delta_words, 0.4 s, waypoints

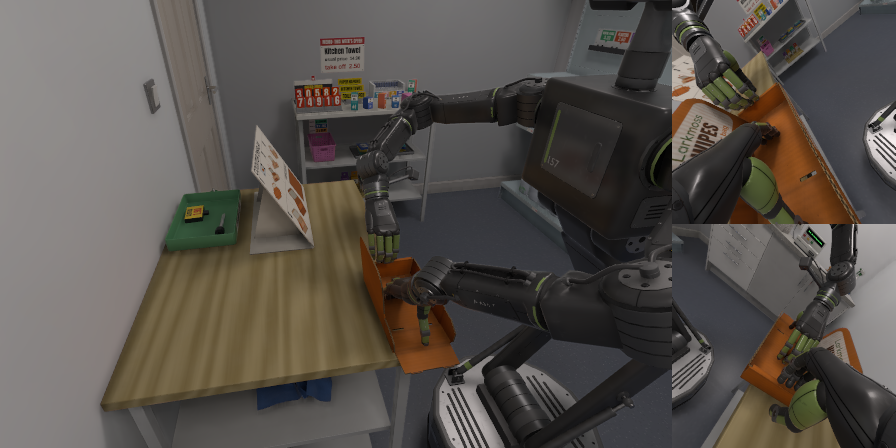R 117 550 758, 0 100 -3, 17 -3 -99, 31, tips 15 23 125, 21 68 126, 4 70 125, -12 71 121, -28 73 109. L 154 605 591, -1 100 0, 24 0 -97, 96, tips 15 23 117, 20 -115 118, 3 -120 116, -13 -117 115, -28 -114 95. Base. Camera 1433, -1 52 85, 100 2 0

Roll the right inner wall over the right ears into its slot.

R down 22 away 5 tipaway 2 tipright 1 open 5t500500500i500504500m500503503r500501500l500500500 L right 4 down 11 near 3 cw 1 tipright 1t500496502i501502501m501501502r500500500l500500500 B500500500
